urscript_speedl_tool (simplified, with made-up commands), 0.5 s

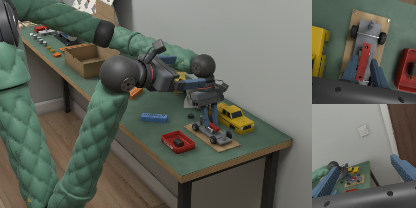R 76 493 1229, 77 20 61, 57 21 -79, 110. L 203 879 1686, 15 95 -25, -86 0 -51, 28. Base. Camera 935, 0 43 90, 100 0 0

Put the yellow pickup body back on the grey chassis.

right: speedl(in_tool([0.000, -0.001, 0.001, 0.00, 0.00, 0.00]), a=5)
right: rq_move(0)
left: speedl(in_tool([0.002, -0.003, -0.016, 0.00, 0.01, 0.00]), a=5)
left: rq_move(191)
set_base([0.000, 0.000, 0.000])
